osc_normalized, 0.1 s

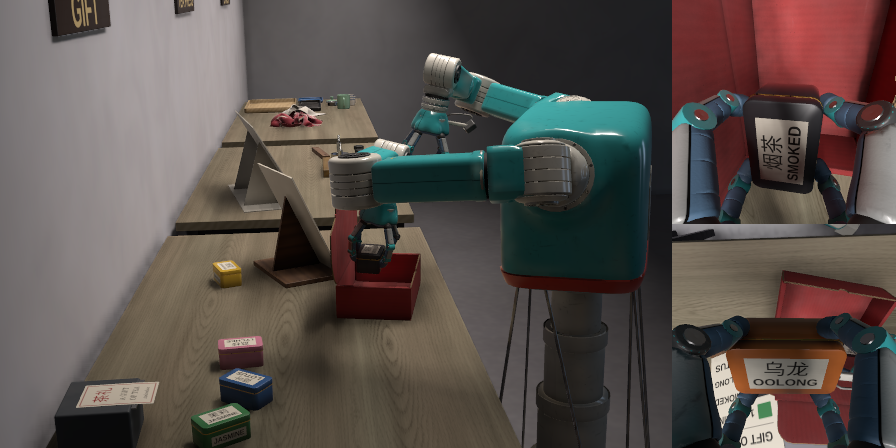R 361 -175 277, 20 8 -98, 41 90 16, 72, tips 0 -44 123, 43 0 123, 0 41 123, -40 0 123. L 426 7 118, 20 3 -98, -57 -81 -14, 71, tips 0 43 123, 41 0 123, 0 -41 123, -42 0 123. Base. Camera -127 1720 665, 33 -91 -26, -94 -34 -3

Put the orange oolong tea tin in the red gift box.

[0.000, 0.000, 0.000, 0.000, 0.000, 0.000, 0.09, 0.000, 0.000, 0.000, 0.000, 0.000, 0.000, 0.000, 0.000, 0.000, 0.000, 0.000, 0.000, -0.002, 0.000, -0.003, 0.000, 0.000, 0.000, 0.11, 0.000, 0.000, 0.000, 0.000, 0.000, 0.000, 0.000, 0.000, 0.000, 0.000, 0.000, 0.000, 0.000, 0.000, 0.000]
